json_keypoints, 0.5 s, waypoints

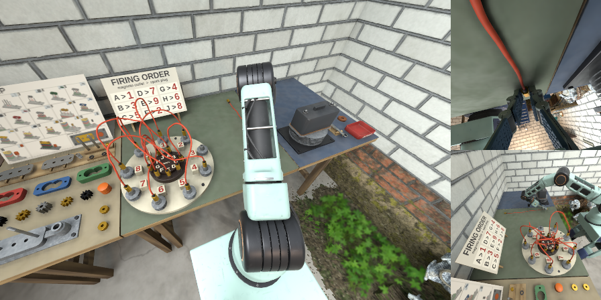R 373 -289 22, -79 -6 -61, 7 -100 1, 16. Base. Camera -9 106 587, 60 -25 -76, -38 -92 0
{"arm": {"points": [467.4, -282.1, 96.1, 371.8, -271.2, 22.2, 374.2, -306.8, 22.5]}, "base": [0.0, 0.0, 0.000]}

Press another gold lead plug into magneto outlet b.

{"arm": {"points": [463.5, -243.7, 144.9, 378.8, -251.1, 59.6, 382.7, -270.7, 59.8]}}
